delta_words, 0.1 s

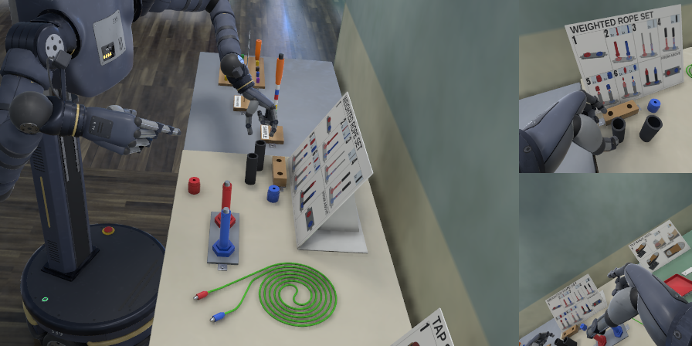R -158 572 944, 54 39 75, 82 -5 -57, 71, tips 15 -12 123, 15 105 124, 6 43 74, -10 41 66, -22 39 60. L 85 902 1485, 0 87 -48, -100 0 1, 32, tips 15 -14 125, 16 -79 125, 6 -43 74, -10 -40 66, -22 -39 60. Base. Camera 1024, 5 58 81, 100 -9 0

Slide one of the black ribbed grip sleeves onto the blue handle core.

R right 0 close 1t500500500i500500500m500500500r500500500l500500500 L down 4 near 2 tipaway 0 close 1t500500500i500500500m500500500r500500500l500500500 B500500500
